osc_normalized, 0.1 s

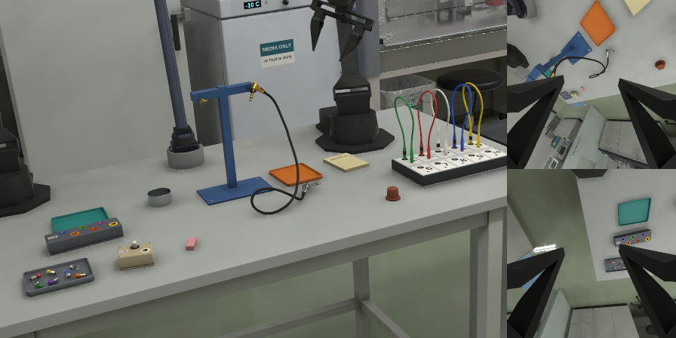R 300 -471 323, 3 -2 -100, 0 100 -2, 66. L 288 327 315, 6 -47 -88, 58 73 -36, 66. Camera 1918 -239 674, -92 20 -35, 25 96 -9

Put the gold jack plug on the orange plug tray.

[0.000, 0.000, 0.000, 0.000, 0.000, 0.000, -1.00, -0.012, -0.102, -0.020, -0.063, -0.025, -0.091, -1.00]
